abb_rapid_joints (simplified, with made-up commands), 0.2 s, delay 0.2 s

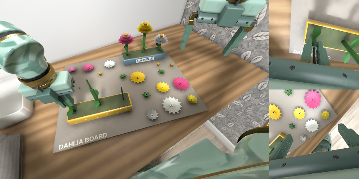R joints 149 75 -105 125 -115 135 -140, 379 -337 1032, -1 0 -100, -61 -79 1, 110. L joints 115 32 -98 115 -114 101 -139, 458 105 892, 0 0 -100, -16 -99 0, 12. Torso joints 203. Base. Head -24 54. Camera 195 -30 1225, 54 -24 -81, -41 -91 0
T_ROB_R: MoveAbsJ [149.2,75.4,-105.3,125.4,-114.6,135.3,-140.5], v10, fine, tool0;
T_ROB_R: g_MoveTo 110.0;
T_ROB_L: MoveAbsJ [115.3,32.3,-98.3,114.7,-114.2,101.1,-138.9], v10, fine, tool0;
T_ROB_L: g_MoveTo 12.3;
Set_torso [202.8];
Set_base [0.0,0.0,0.0];
Set_head [-24.0,54.0];

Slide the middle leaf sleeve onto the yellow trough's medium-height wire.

T_ROB_L: MoveAbsJ [115.4,32.2,-98.4,114.8,-114.2,101.1,-139.2], v10, fine, tool0;
T_ROB_L: g_MoveTo 27.3;
Set_base [0.1,0.1,0.0];
Set_head [-23.8,53.9];
